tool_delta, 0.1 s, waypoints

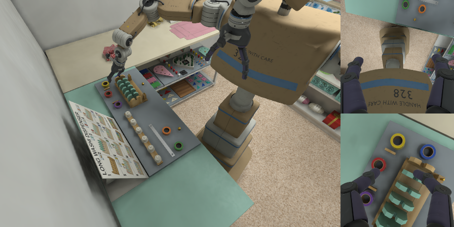R -342 743 847, -44 88 17, 50 8 86, 62, tips 0 -41 146, 0 38 147. L 194 396 509, 0 100 0, -75 0 66, 126, tips 0 75 146, 0 -74 147. Base. Camera 1675, 0 80 61, 100 0 0

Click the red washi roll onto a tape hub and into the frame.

R506465511519513470494t500503500i500499500 L500501500500500500500 B500500500
